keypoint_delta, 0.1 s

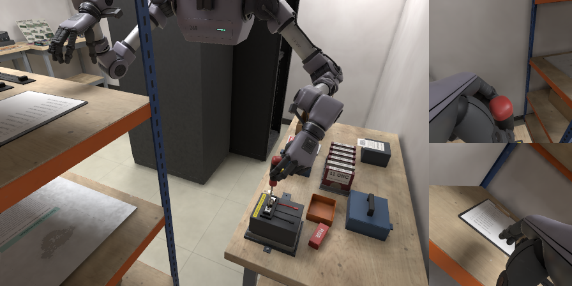R -407 212 832, -11 97 -23, -33 -26 -91, 96, tips 15 -12 123, 26 105 124, 5 106 125, -16 106 122, -40 102 103. L 181 479 633, -47 87 15, 32 1 95, 24, tips 16 -26 124, 22 -66 125, 5 -65 125, -12 -43 56, -28 -40 51. Base. Camera 755, 0 52 85, 100 0 0

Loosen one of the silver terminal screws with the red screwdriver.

R500500501499500499499500499 L502505528475498441508498466t504463485i498521492m500518492r500500500l500500500 B500500500
